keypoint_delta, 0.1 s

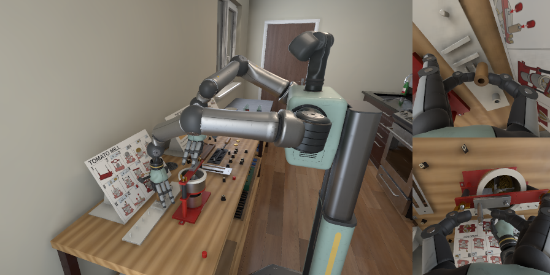R -40 451 920, -4 100 -6, -32 -7 -94, 32, tips 0 -26 129, 23 102 130, 0 24 131, -23 96 135. L -218 637 898, 0 100 0, -65 0 76, 17, tips 0 19 128, 23 -86 142, 0 -16 130, -23 -84 143. Base. Camera 676, 0 36 93, 100 -1 0

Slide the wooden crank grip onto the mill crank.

R501493500500500504498499495t500500500i500500500m500501500r500504496 L500491500509500488490500510t500495497i500497498m500509496r500495497 B500500500
